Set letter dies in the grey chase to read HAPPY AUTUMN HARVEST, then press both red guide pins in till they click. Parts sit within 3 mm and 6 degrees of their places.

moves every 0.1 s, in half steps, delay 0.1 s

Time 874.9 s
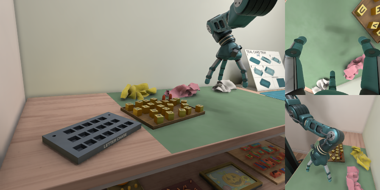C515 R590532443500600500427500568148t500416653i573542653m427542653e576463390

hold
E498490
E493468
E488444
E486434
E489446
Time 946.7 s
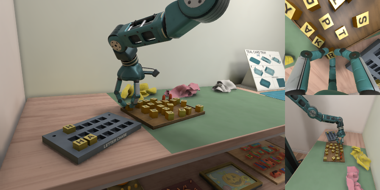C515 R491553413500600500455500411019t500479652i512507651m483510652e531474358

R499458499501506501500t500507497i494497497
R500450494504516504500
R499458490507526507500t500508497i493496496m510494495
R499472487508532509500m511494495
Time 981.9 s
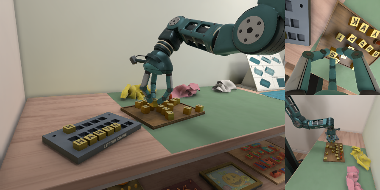C515 R512543398496600505579500561021t500483651i518510652m484509652e561490349

R495488491514464506500i488494494m512494494
R493488490514464506500i488495494m513495494
R493490490515464505500i488495495m513495494
R493492490515464505500i488495495m513495494
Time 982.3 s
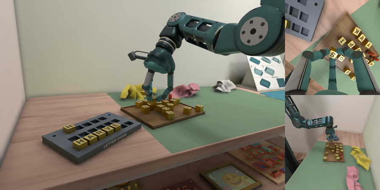C515 R511540397488598513561497579021t500483651i518510652m484510652e561491347

R493494490515464505500i488495495m513495494
R492494488518466505500i488495495m513495494
R492494488519468507500i488495495m513495494
R492494488521468505500i487495494m513495494
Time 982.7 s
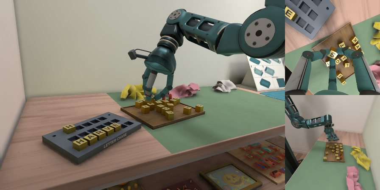C515 R509539395480596522539488591021t500483651i518510652m484509652e562492344

R492496488521466505500i487495494m513495494
R492496488521466502500i487495494m513495494
R492498488520466501500t500505498i487495494m513495494
R492496488520466501500i487495494m513495494
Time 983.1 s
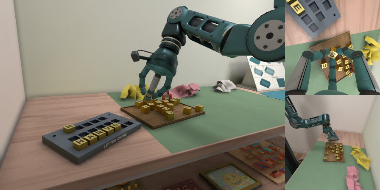C515 R507538393471591530517474595021t500483651i518510652m484509652e564493340

R492498488523468501500i487495495m513495494
R492498488524468503500i487495495m513496494
R492498488523468498500i487495494m513496494
R491498487521466497500i487495494m513496494
